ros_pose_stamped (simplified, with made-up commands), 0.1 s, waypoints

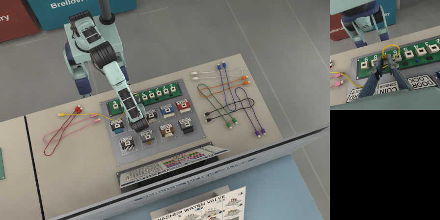R 396 113 62, -72 1 -69, 1 100 0, 15. Base. Camera 1037 26 1550, -33 15 -93, 34 94 3
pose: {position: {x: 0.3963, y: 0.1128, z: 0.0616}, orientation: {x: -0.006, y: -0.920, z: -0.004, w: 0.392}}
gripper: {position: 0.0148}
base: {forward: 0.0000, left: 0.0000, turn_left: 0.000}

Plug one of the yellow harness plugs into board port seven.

pose: {position: {x: 0.3956, y: 0.1109, z: 0.0536}, orientation: {x: -0.009, y: -0.922, z: -0.008, w: 0.387}}
gripper: {position: 0.0000}
base: {forward: 0.0009, left: 0.0000, turn_left: 0.000}
